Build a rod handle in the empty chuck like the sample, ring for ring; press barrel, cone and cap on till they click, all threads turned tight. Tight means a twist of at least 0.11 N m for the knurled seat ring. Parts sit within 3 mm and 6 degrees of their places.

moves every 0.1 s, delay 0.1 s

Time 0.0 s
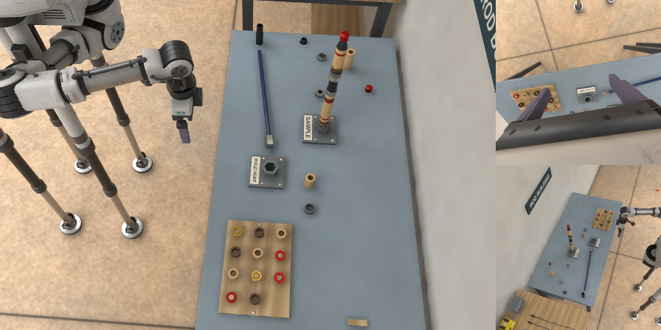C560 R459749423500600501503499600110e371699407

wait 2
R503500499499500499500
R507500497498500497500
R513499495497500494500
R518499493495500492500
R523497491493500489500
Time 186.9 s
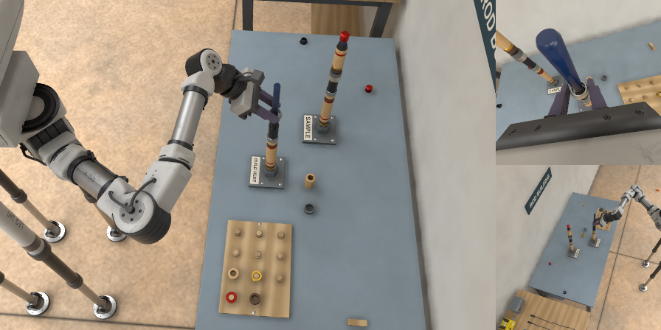C560 R516739420573568492490500401034e446713341

R500505500
R500505500
R500506500
R500506500
R500506500
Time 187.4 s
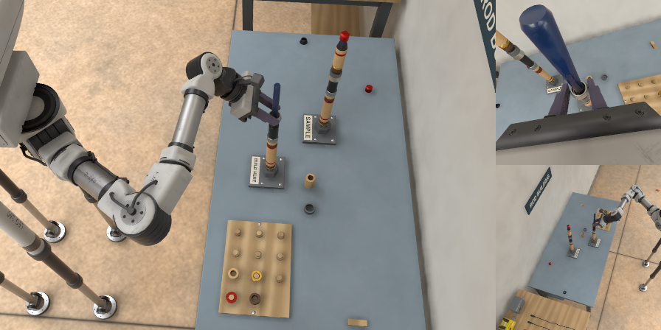C560 R516742421573568492490500401034e446714340

R500505500
R500506500
R500506500
R500506500
R500505500
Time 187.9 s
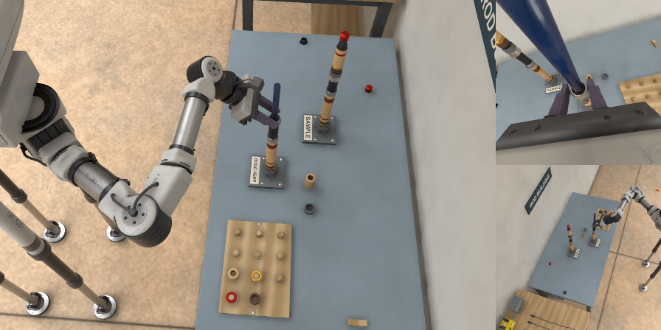C560 R516745421573568492490500401034e446716340

R500505500
R500505500
R500506500
R500506500
R500506500
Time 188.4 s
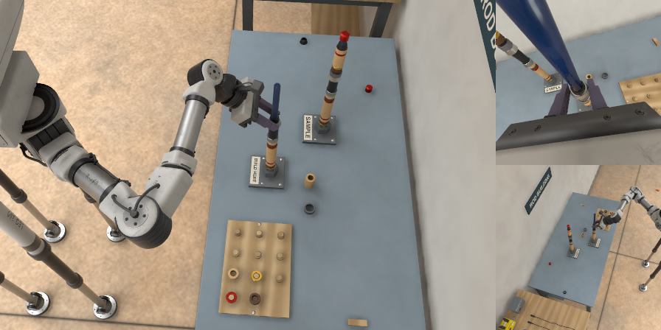C560 R516748420573568492490500401034e446717340

R500504500
hold
hold
R500501500500501500517
hold
hold
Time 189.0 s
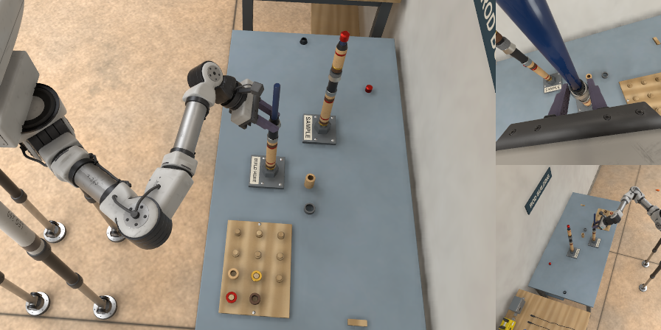C560 R516748420573568492489500401034e446718340

hold
hold
hold
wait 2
R494497501
R486494501
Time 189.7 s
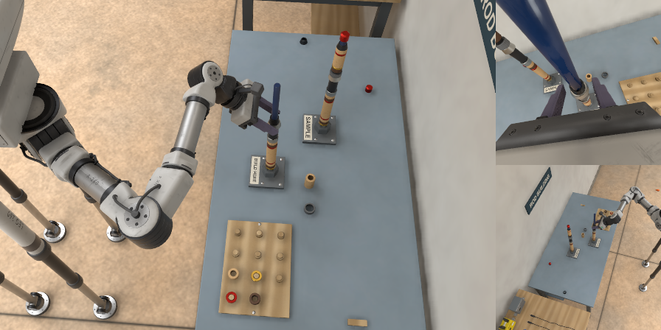C560 R516748421573568492489500401051e446718340

R477490502
R472489501500499500500
R476494496500497500500
R486503488500495500500
R499515478500492500500
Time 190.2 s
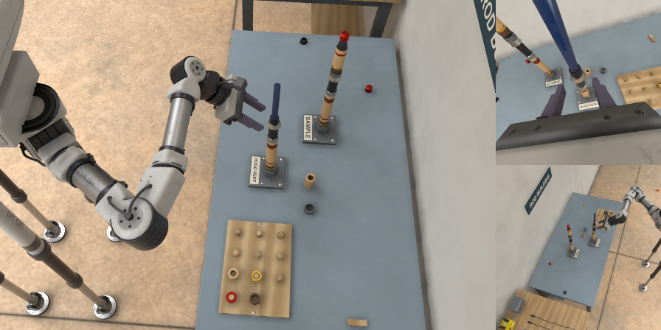C560 R505745420573568494492500400051e442717336

R507524469500488500500
R511530462500486500500
R512532459500485500500
R514534458499484500500
R515535459499484500500
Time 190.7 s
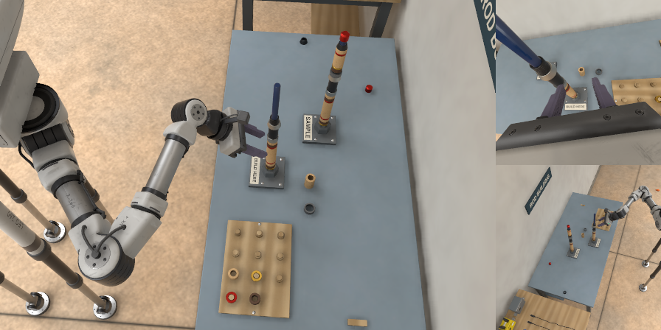C560 R510760402572568512517500401051e419731319

R517536462500486500500
R521538466500488500497
R526540473500491500500
R531540481500494500500
R535539492500498500500
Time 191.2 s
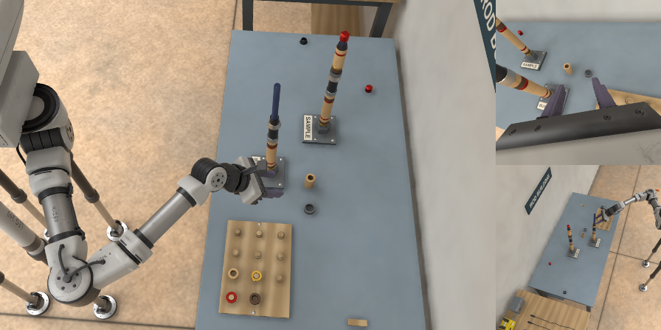C560 R521779386569568526535501406048e409742316

R538538501500502500500
R540537509500506500500
R540535513500508500500
R535535512500507500500e531521524
R528535510499506500500e524520522
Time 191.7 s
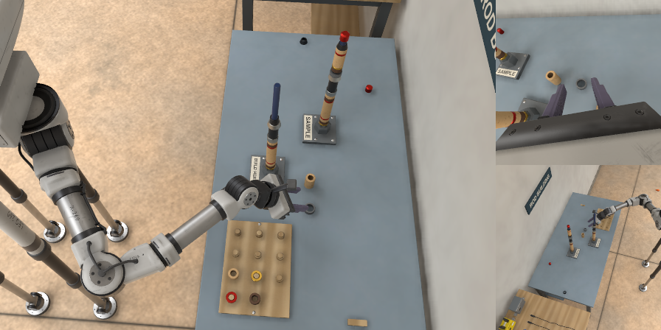C560 R538796389570568522529501404048e425753326

R517529506e514516515
R508521504500502499500e506512509
R503510501e501506503
Re500504502
hold
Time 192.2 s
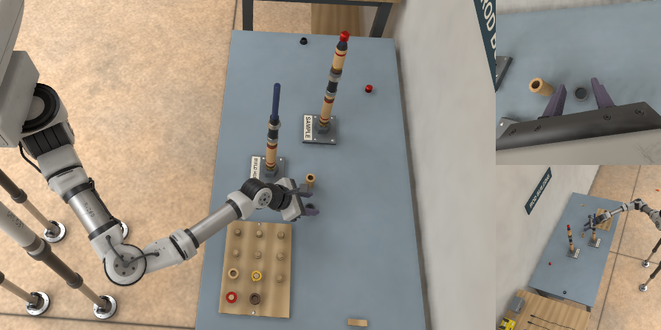C560 R545807391571568518525500403048e428758331

hold
hold
R499506500
R499512499
R498516499
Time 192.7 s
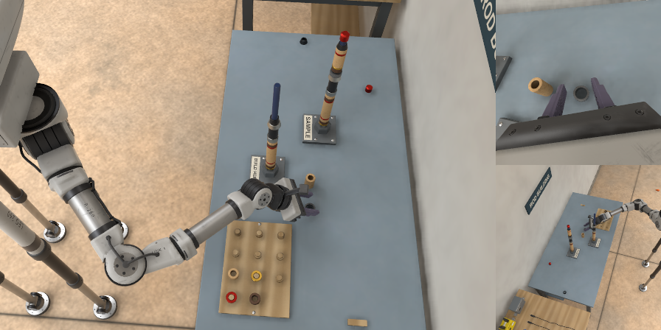C560 R544809391571568518525500403048e428760331

R499514499
R499509500
hold
hold
R500500500500500501460
R500500500500500501460
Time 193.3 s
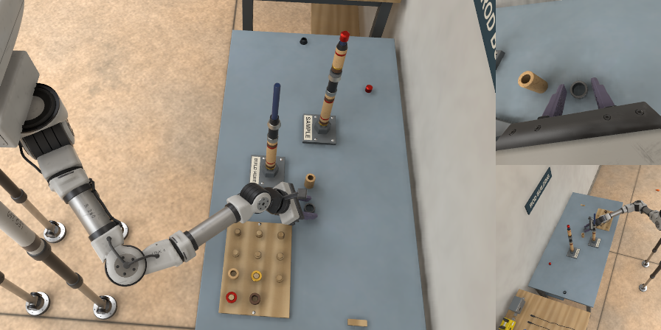C560 R544813391571568518525500403048e427762332

R500500500500500500460
hold
R500500500500500500462
hold
hold
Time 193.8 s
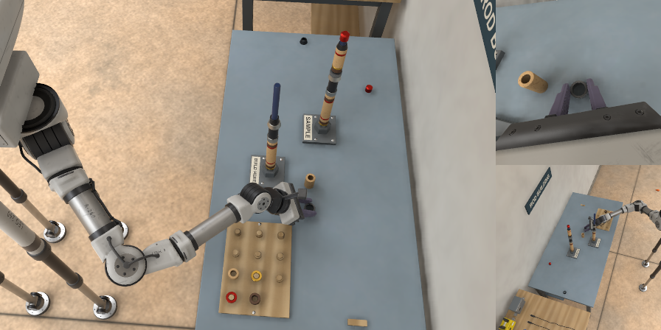C560 R544813391571568518525500403032e427762332

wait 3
R500493500
R500485500
R499473500
R498464501500498500500e502476491
R495454501500492500500
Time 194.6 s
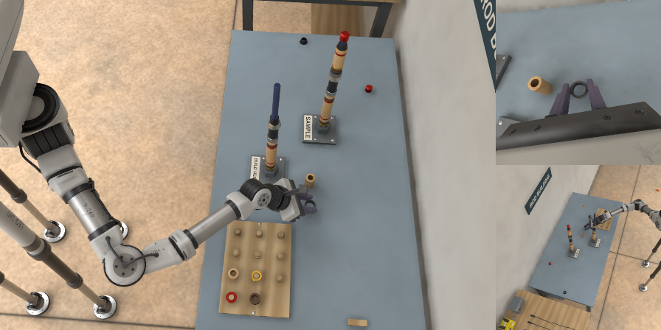C560 R544804391571568519525500403032e428757330

R491447502500486500500
R487444502500482500500
R486444503500480500500
R486444503500479500500
R485444504500479500500
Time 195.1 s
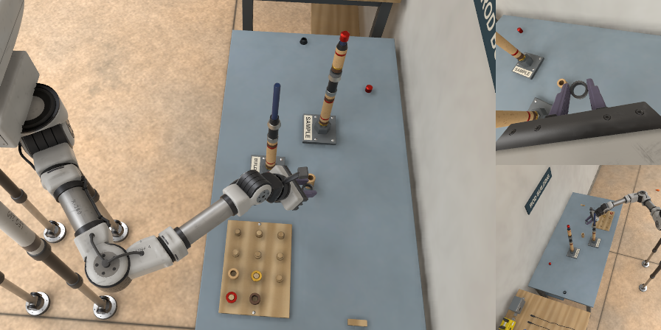C560 R538777392562568538552500415032e425737323

R484445505500480500500
R483446507500480500500
R483446509500480500500
R482446510500479500500
R481446512500480500500
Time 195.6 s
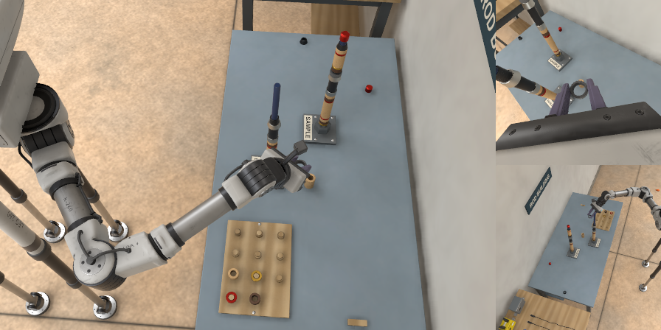C560 R530749395545568557578500438032e425728322

R480448514500480500500
R480448515500481500500
R479449516500481500500
R479449516500481500500
R479450516500481500500
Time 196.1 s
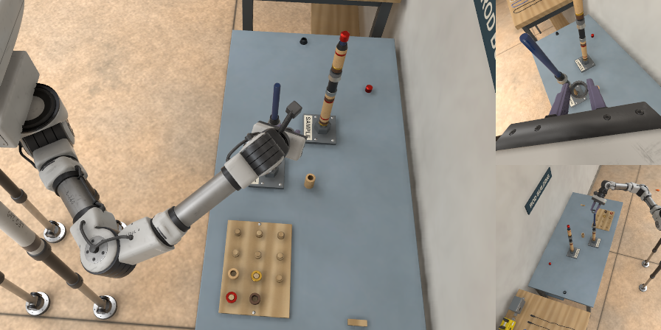C560 R519723402524568569595500467032e431719327

R482453518500483500500
R486459520500486501500
R492472520500491501500
R497484517
R500494510
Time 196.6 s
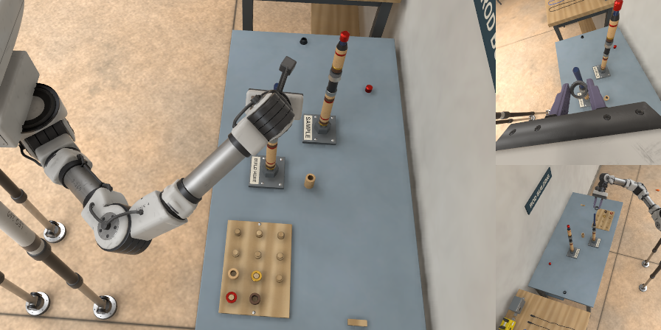C560 R514705411509569572599500487032e439710335

hold
hold
hold
hold
R501500504
R502500510
